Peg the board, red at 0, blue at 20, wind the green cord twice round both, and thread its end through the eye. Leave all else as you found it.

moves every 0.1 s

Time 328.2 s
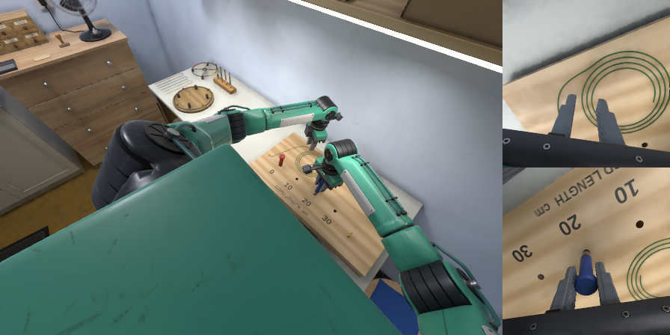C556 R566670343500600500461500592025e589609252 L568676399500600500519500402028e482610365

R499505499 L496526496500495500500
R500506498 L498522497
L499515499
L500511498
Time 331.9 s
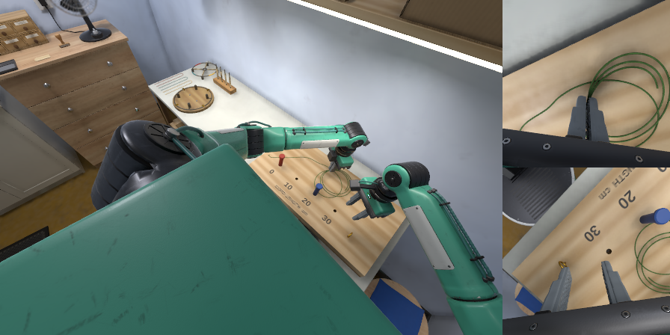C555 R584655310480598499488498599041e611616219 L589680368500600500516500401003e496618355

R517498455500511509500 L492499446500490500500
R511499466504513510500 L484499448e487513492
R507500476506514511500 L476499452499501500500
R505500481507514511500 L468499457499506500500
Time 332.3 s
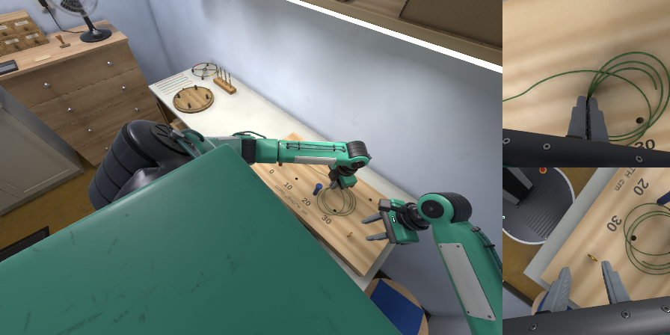C555 R589655297469595506504495600041e613622200 L585680350500600501525501403003e490624352

R504500482507514510500 L461499464499511500500
R503500482507514510500 L455499474500516501500
R504500482507514511500 L451499489500518501500
R504500482508514511500 L450499506499517500500
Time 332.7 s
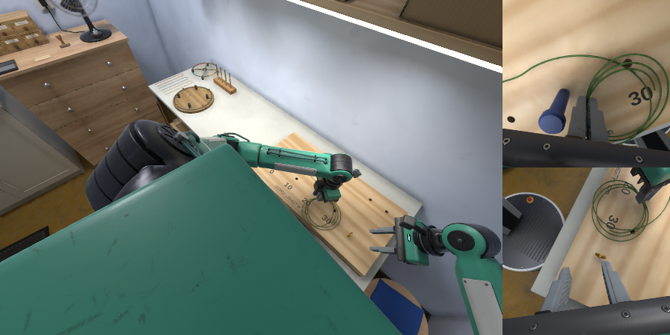C555 R591655289458588523525487596041e610627183 L569680336500600501508501400003e475625354

R504501481508514511500 L450499521499515500500
R503501481508513511500 L453500529500511501500
R504501480507513511500 L456500534500505501500
R505501479507514510500 L460500536500499500500
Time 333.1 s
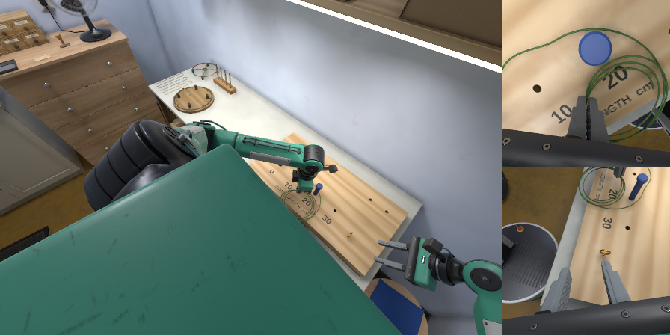C555 R594656281450575543548483586041e604630167 L547680347500600500489500401003e455618361

R505501478508514510500 L461499537500496500500
R504501478508514511500 L461499538500494500500
R505501478508514511500 L462499539500491500500
R505501479508514511500 L462500538500487500500e470474507
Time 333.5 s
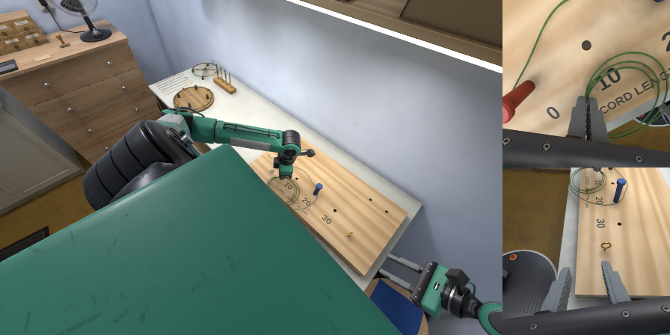C555 R596656272450562561567483572041e596631150 L531679363500600500498500400003e440608364

R506501478508513511500 L462500538500484501500
R506500478507513511500 L463499538500483500500
R506500478507514511500 L466499537500482500500
R506500478508514510500 L469499535501482500500
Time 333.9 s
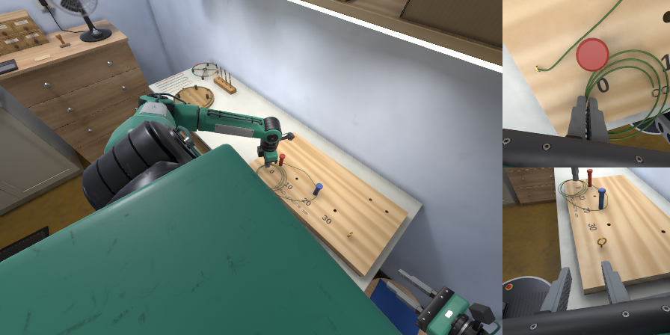C555 R599656263455547576582488556041e585631137 L517679379500600500522499402003e428597366

R507501477508514510500 L474499534501481501500
R507501478508514511500 L478499533500480500500
R507501480507513510500 L486500534500481500500
R506501482506511508500 L495500537501484500500
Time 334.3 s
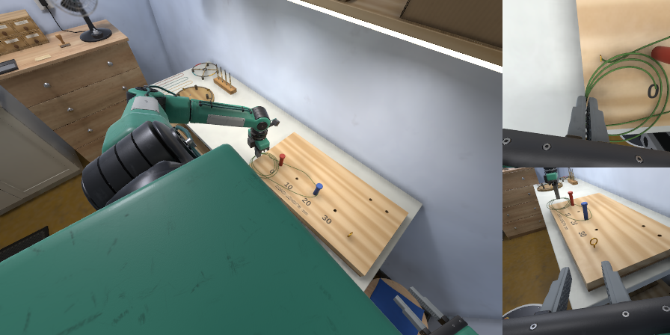C555 R603657254465532588593496538041e573631127 L508679394500600500548500412003e424592367

R504500487504507505500 L509499539501488501500
R502500494502503503500 L522498540501493500500
L534499535500501500500
L542499528501510500500
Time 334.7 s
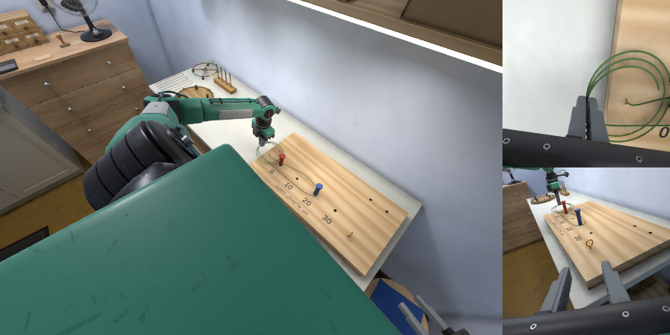C555 R604657251470527591595500532041e568631125 L515680410500600499557499418003e436600368

L548499518501517500500
R499499498 L551499508501520500500
L551500498501520500500
L548501490501520500500
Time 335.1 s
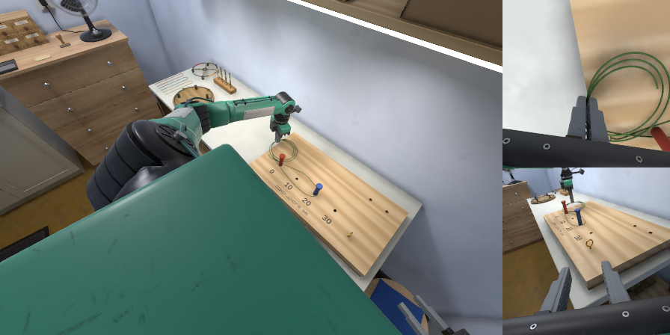C555 R604657251470528591595500532041e568631125 L533680415500600500537500407003e456606369

L542503484501517500500
L534505478500514500500
L526506477500511500500
L519507478500508499500e514504497
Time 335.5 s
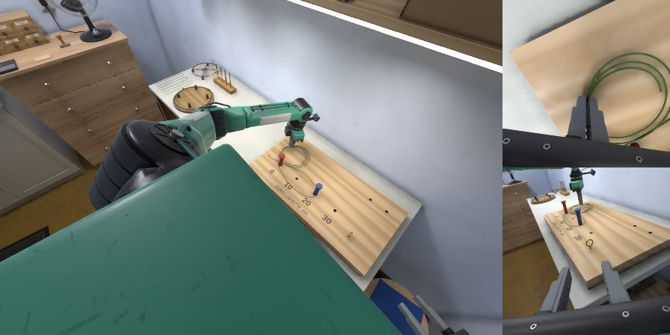C555 R603657251470528591595500532041e567631125 L549682408499600500515500401003e467609368

L513507483500506499500
L508506487
L505504492
L502502496500501500500
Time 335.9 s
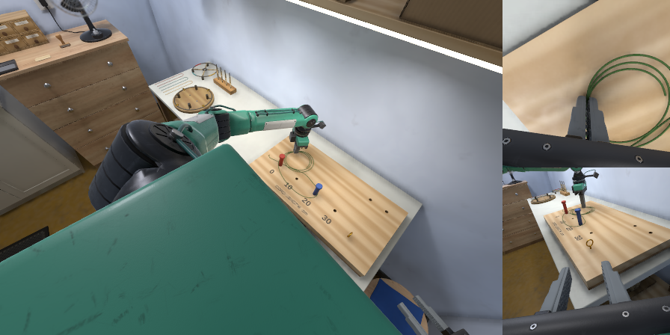C555 R604657251469527591595500532041e567631125 L555685402500600500508500400003e470611367

hold
L499501499500500500500
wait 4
R498499500
hold
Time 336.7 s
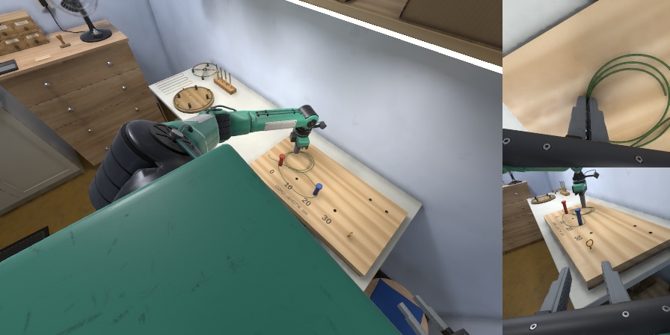C555 R603657251470527591595500532041e567631125 L555685401500600500508500400003e470611367

hold
hold
L499500499500500500511
L500499499
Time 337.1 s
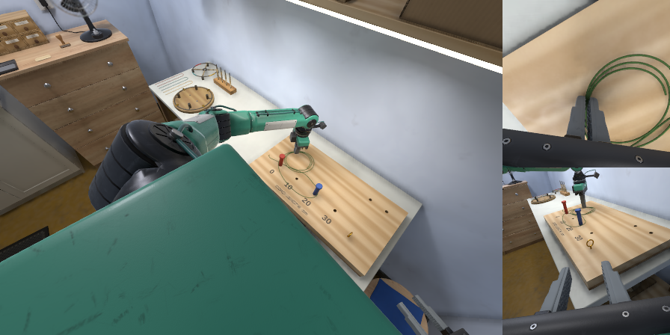C555 R603657251470527591595500532041e567631125 L555685401500600500508500400004e470611367

L507498499500503500500
L515498497500506500500
R500500499 L524498495500509500500
L528499494500511500500
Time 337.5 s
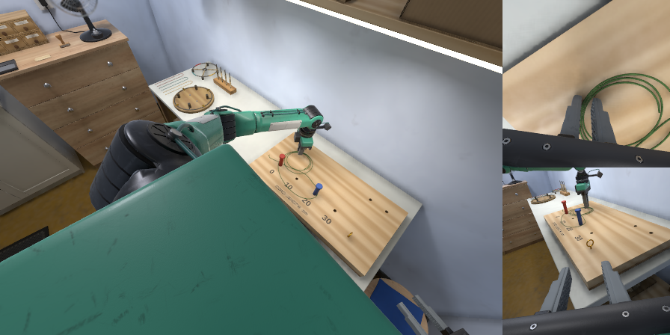C555 R603657251470528591595500532041e567631125 L560685400500600500500500400014e476611366

L531498490500513500500
L530499487500514500500
L529498484500514499500
L526499481500514499500
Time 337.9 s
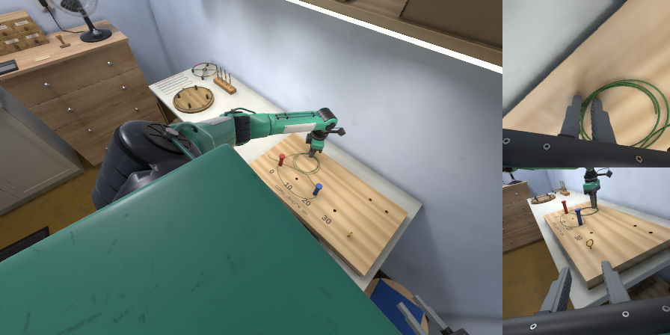C555 R603657251469527591595500532041e567631125 L573685396500600500481500402014e487611364

L525499479501513500500
L524499477501512500500
L523498476500510500500
L521499475500508500500
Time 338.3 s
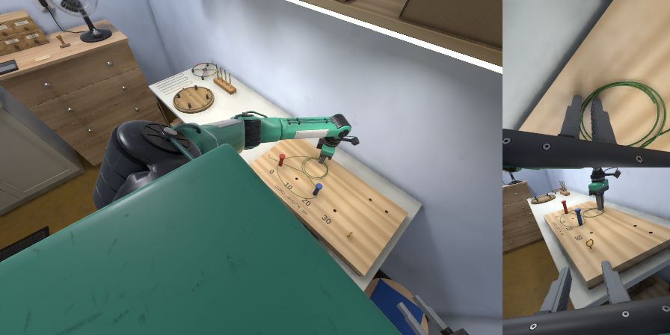C555 R603657251469527591595500532041e567631125 L583685387500600500464500407014e495612361

L521499474500507500500
L520499473500507500500
L519499473500508499500
L518500473500509499500
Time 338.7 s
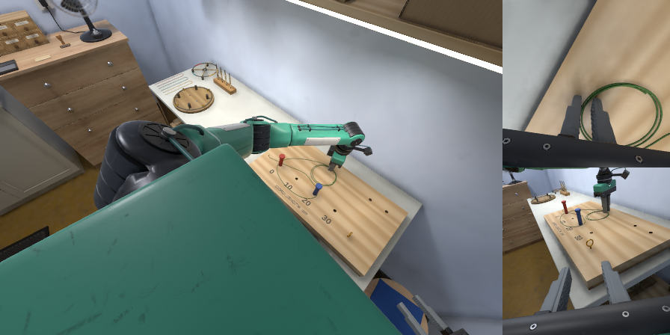C555 R603657251469527591595500532041e567631125 L592685376500600500454500411014e502613357

L517499474500513500500
L515499474500517500500e517497494
L513499475500519500500
L511499475500519500500
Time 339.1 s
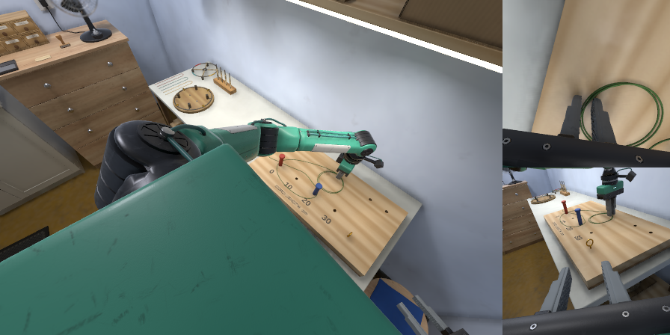C555 R603657251469527591595500532041e567631125 L598685367500600501438500421014e508612354

L509499476500519500500
L507499477499519500500
L505499478499519500500
L502500478500519500500
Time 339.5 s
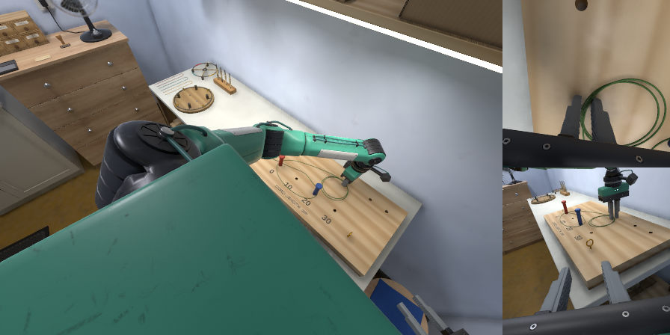C555 R603657251469527591595500532041e567631125 L602685357500600500419500441014e511613352

L500499476500519499500
L498499476500519500500
L496499477500519500500
L495499478500519500500
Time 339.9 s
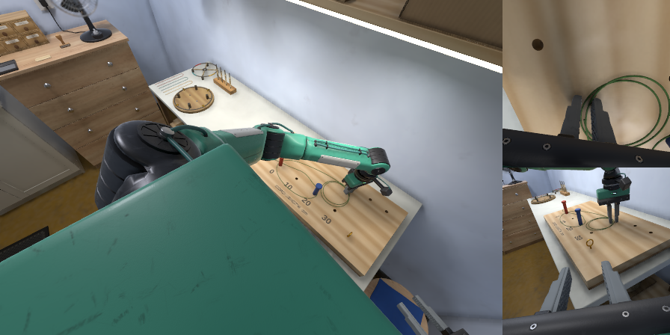C555 R603657251469527591595500532041e567631125 L603685346500600501405500469014e511613352

L492500477499519500500
L489499475499519500500
L486499476500518500500
L485499478500516500500
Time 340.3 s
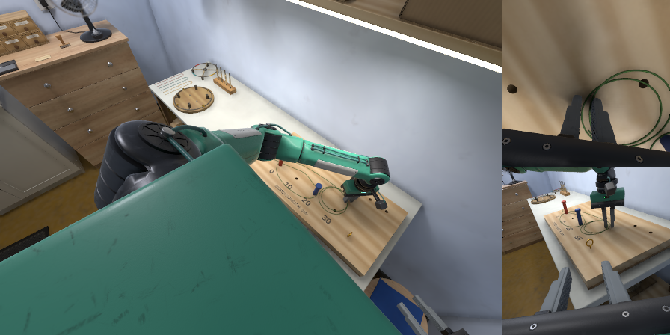C555 R603657251469527591595500532041e567631125 L599685336500600500400500495014e508614352

L487500483500512500500
L490500488499509500500
L494499494499505500500
hold
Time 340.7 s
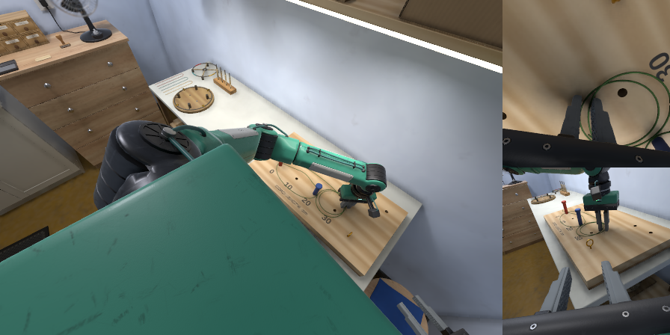C555 R603657251469527591595500532041e567631125 L595685331500600500400500509014e506615353

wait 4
L499499501
hold
hold
hold
L499499500500500500512
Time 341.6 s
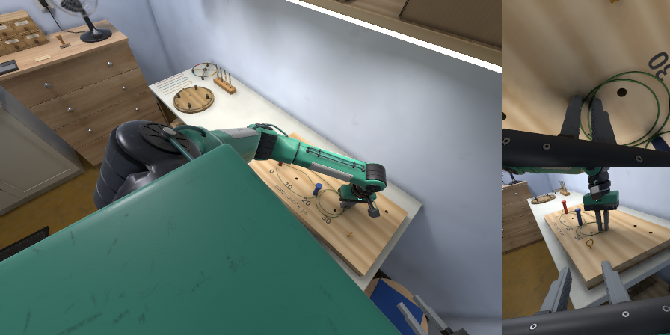C555 R603657251469527591595500532041e567631125 L595685331500600500400500509014e506615353

hold
hold
hold
L496497501501499500500
L492493502501495500500
